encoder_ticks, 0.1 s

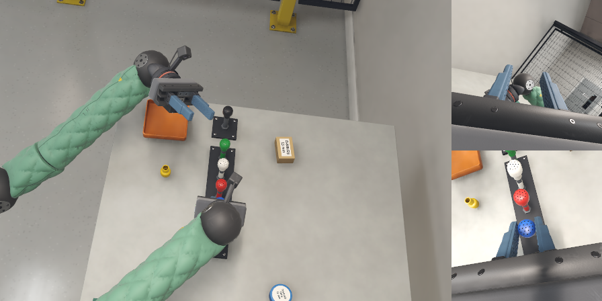R joints 68 -8 -48 44 -113 72 -43, 1015 275 108, 11 61 -79, 98 -19 0, 27. L joints 42 11 21 82 -85 77 -31, 954 380 330, 49 -82 29, -83 -34 44, 46. Torso joints 696. Camera 858 -326 1350, 12 51 -85, 99 -7 10
2821,1958,1506,2544,760,2863,1556,27,2531,2172,2284,2977,1079,2930,1696,46,696

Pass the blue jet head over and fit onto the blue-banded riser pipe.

2818,1959,1501,2547,754,2856,1558,0,2531,2172,2284,2977,1079,2930,1696,46,696
